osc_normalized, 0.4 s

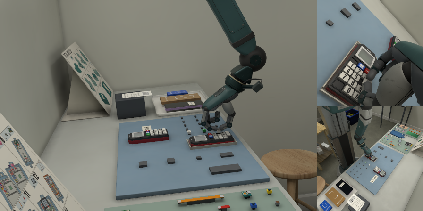R 387 31 838, 1 -2 -100, 100 8 1, 0, tips 18 34 107, 19 54 108, 7 44 65. Camera 462 1191 1249, 8 -96 -26, -99 -5 -9

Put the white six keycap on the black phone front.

[0.003, 0.007, -0.011, 0.002, 0.013, 0.009, 1.00, 0.000, 0.000, 0.000, 0.000, 0.000, 0.000, 0.000, 0.007, -0.009]
